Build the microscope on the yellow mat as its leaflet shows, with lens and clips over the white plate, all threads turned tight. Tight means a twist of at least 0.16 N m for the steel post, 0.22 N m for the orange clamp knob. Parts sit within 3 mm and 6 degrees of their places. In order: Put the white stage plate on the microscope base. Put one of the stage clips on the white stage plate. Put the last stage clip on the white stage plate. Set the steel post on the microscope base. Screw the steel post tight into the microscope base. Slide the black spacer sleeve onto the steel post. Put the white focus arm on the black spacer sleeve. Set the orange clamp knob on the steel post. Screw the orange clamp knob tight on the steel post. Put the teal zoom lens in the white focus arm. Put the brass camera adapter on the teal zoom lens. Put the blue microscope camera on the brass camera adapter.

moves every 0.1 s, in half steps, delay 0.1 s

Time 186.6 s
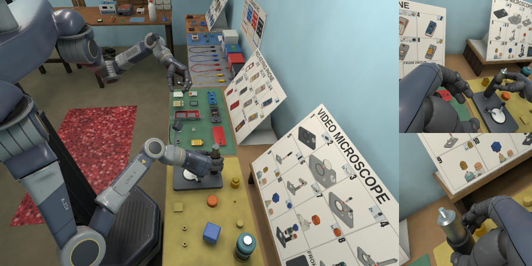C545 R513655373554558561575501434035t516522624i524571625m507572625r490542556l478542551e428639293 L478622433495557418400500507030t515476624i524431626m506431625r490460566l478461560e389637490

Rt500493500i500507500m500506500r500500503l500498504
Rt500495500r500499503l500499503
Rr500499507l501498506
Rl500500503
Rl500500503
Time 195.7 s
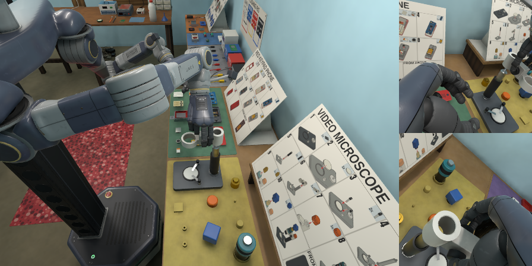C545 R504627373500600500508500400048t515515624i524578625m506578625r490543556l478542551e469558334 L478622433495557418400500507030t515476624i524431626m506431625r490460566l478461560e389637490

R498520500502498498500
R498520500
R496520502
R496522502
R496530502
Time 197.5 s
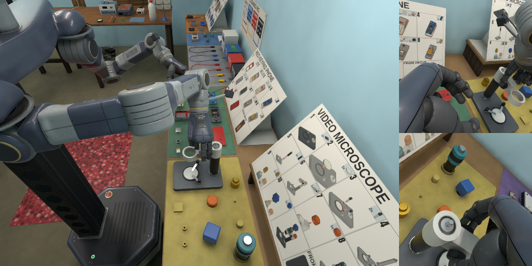C545 R504644373501600501508501400051t515513625i524580625m506580625r490543556l478542551e471566335 L478622433495557418400500507030t515476624i524431626m506431625r490460566l478461560e389637490

Rt500496500i500504500m500504500
Rt500491500i500509500m500508500r500498504l500498504
Rt500494500i500505500m500505500r500499503l500499503
Rr500498507l501498506
Rr500499504l501500503
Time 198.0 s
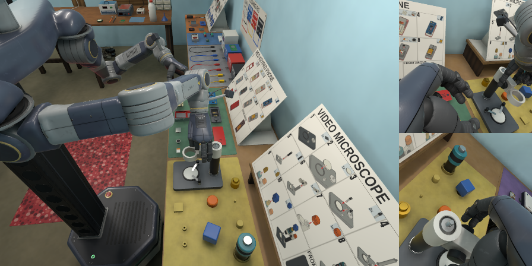C545 R504644373501600501508501400066t515506625i524587625m506587625r490541561l478540555e471566335 L478622433495557418400500507030t515476624i524431626m506431625r490460566l478461560e389637490

Rt500501500l500500503
Rr500500502l500500502
Rr500500502
hold
Rr500500502l501500501
R496498502r500500502
R496488502
R496474502l500499501
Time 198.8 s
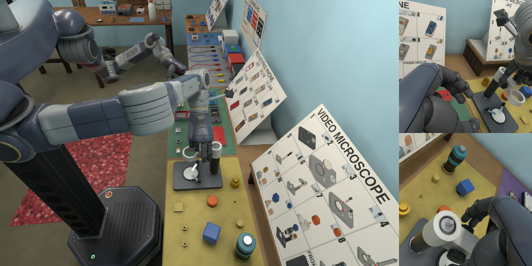C545 R504644373501600501508501400066t515506625i524587625m506587625r490540565l479540559e471566334 L478622433495557418400500507030t515476624i524431626m506431625r490460566l478461560e389637490

R498454502
R498440496500498500500t500504500i500495500m500496500e492468492
R502450474498478500500m500495500e487458468
R509468450498458500500t500504500m500496500
R513486436500444500500t500504500i500498500
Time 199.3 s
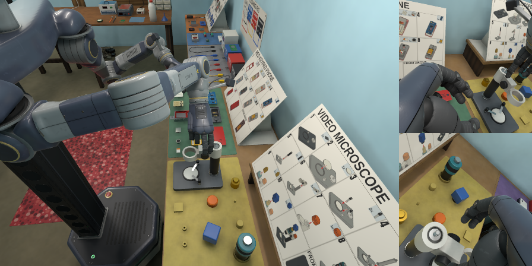C545 R505632369501600501520500402059t515509625i524583625m506583625r490540566l478539560e468556327 L478622434495557418400500507030t515476624i524431626m506431625r490460566l478461560e389637490

R515500432500438500500t500511499i500494500m500495499r500500498l501501498e478488404
R513516440500438500500t500502500i500498500m500498500r501500500l501500500e478508404
R511528452500438500500t500498500i500501500m500501500r500500501e480530408
R507542464498436500500r500500501e480542412
R504554472498436498500t500497500e477538426
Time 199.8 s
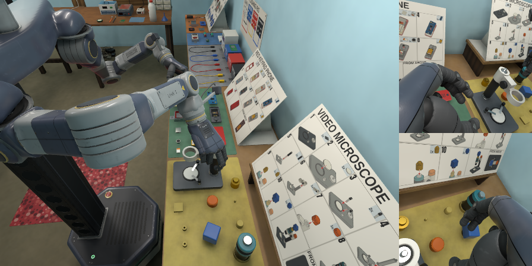C545 R509635353500600501571501429053t515513624i524581625m506581625r490540566l479539559e461558301 L478622433495557418400501507030t515476624i524430626m506431625r490460566l478461560e389637490

R502566480500436498500e475532438
R500572486500438500500e477536446
R500576488500438500500e477542448
R502576488500438498500e477540454
R500574486500438498500e477536460
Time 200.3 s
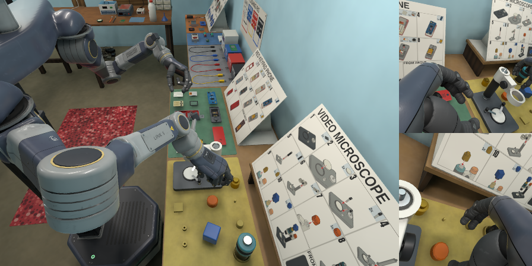C545 R511654347500600500599500483056t515511624i524582625m506583625r490540566l479539559e455567287 L478622433495557418400501507030t515476624i524431626m506431625r490460566l478461560e389637490

R500568488500444500500e483532470
R500552492500458500500e490524482
R500532494500474498500e496514492
R498516498500488498500
hold
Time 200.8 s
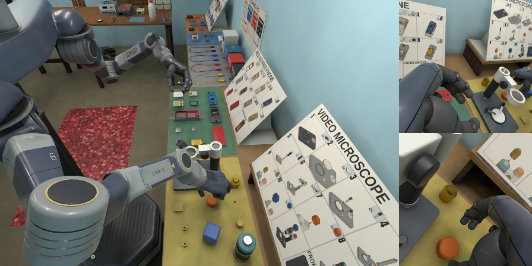C545 R511668344500600500597500523056t515511624i524582625m506583625r490540566l479539559e452572282 L478622433495557418400500507030t515476624i524431626m506431625r490460566l478461560e389637490

R498500502
hold
hold
Re494530490
Re482560476
Re474576472 Le510498504
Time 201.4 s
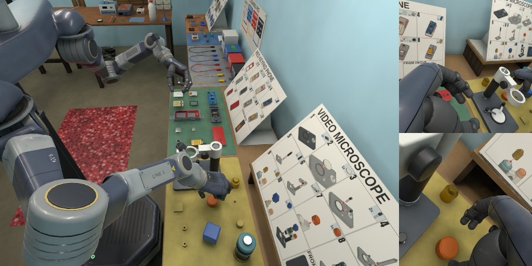C545 R511668345500600500597500523056t515511624i524582625m506583625r490540566l479539559e450578279 L478622433495557418400500507030t515476624i524431626m506431625r490460566l478461560e389637490

Re472584478
Re470582481
Re470588491
Re470586497
Re470584505
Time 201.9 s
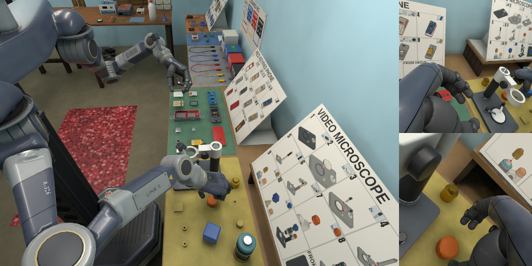C545 R511668345500600500597500523056t515511624i524582625m506583625r490540566l479539559e441601274 L478622433495557418400501507030t515476624i524431626m506431625r490460566l478461560e389637490

Re468588513
Re468588521
Re471584532
Re471580538
Re479560534
